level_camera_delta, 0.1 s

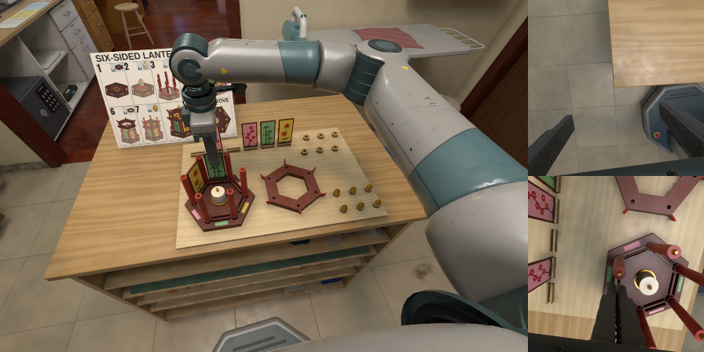R -133 449 429, -1 100 0, 16 0 -99, 3. L -515 349 158, 0 100 0, 97 0 25, 128. Base. Head -14 50. Camera 577, 0 77 64, 100 0 0

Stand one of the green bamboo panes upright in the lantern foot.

R502501500500500498497 L500500500500500500500 B500500500
